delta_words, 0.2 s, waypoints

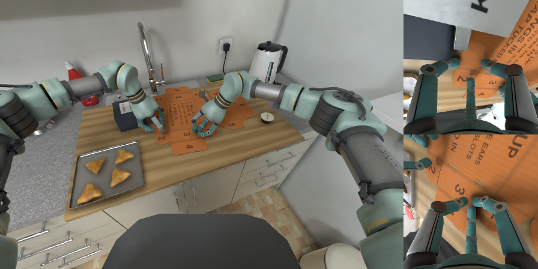R -14 476 466, -54 84 -7, 83 55 12, 10, tips 0 -14 147, 11 6 146, -9 8 146. L -176 472 481, 27 96 4, 36 -14 92, 45, tips 0 30 147, 27 -16 147, -26 -15 147. Base. Head 0 47. Camera 527, 0 73 68, 100 0 0

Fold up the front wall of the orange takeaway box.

R right 1 down 11 tipaway 0 open 12t500500500i505508503m495511504 L left 4 down 1 near 1 tipright 4 close 3t500500499i495503499m500500500 B500500500 E499500
